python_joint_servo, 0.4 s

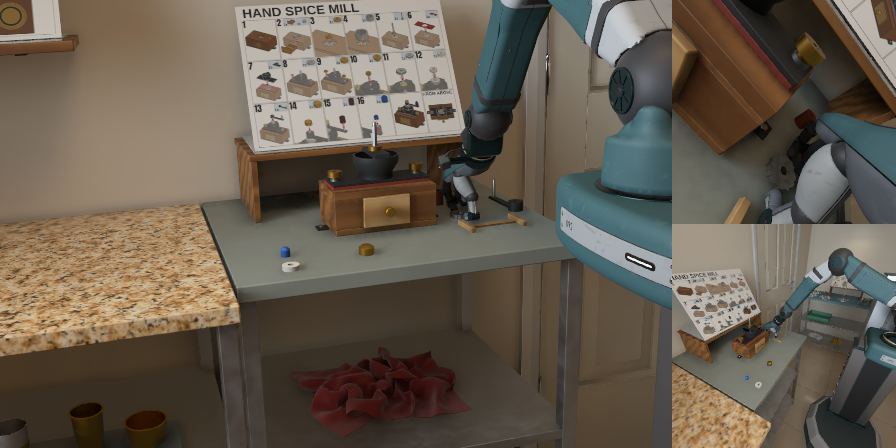R joints 95 56 89 -2 -9, 18 -651 836, -9 -1 -100, 4 -100 0, 29, tips 16 17 107, 16 77 107, 6 43 74. Torso joints 672. Base. Camera 605 750 1273, -23 -93 -28, -97 25 -5
arm.servo_j([1.650, 0.982, 1.545, -0.040, -0.150])
arm.gripper.move(0.029)
arm.move_thumb(0.016, 0.017, 0.107)
arm.move_index(0.016, 0.077, 0.107)
arm.move_middle(0.006, 0.043, 0.074)
torso.move(0.672)
base.move(0.000, 0.000, 0.000)

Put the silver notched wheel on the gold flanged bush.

arm.servo_j([1.650, 0.983, 1.544, -0.039, -0.150])
arm.gripper.move(0.019)
arm.move_thumb(0.017, 0.021, 0.106)
arm.move_index(0.017, 0.069, 0.107)
arm.move_middle(0.006, 0.044, 0.073)
